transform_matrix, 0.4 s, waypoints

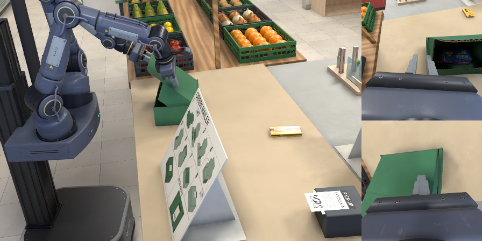R 541 -91 165, 18 34 -93, -1 -94 -34, 0. L 453 155 163, 85 -2 -52, -9 -99 -12, 20. Base. Camera 690 -1698 859, -8 88 -47, 100 4 -9
right matrix: 0.985 -0.008 0.175 0.541 -0.067 -0.940 0.335 -0.091 0.162 -0.342 -0.926 0.165; gripper: 0.000
left matrix: 0.516 -0.093 0.851 0.453 -0.152 -0.988 -0.016 0.155 0.843 -0.121 -0.524 0.163; gripper: 0.020
base: 0.000 0.000 0.000

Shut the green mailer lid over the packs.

right matrix: 0.985 0.000 0.173 0.522 -0.060 -0.938 0.342 -0.090 0.162 -0.347 -0.924 0.138
left matrix: 0.459 -0.455 0.763 0.434 -0.685 -0.728 -0.022 0.164 0.566 -0.513 -0.646 0.215; gripper: 0.069
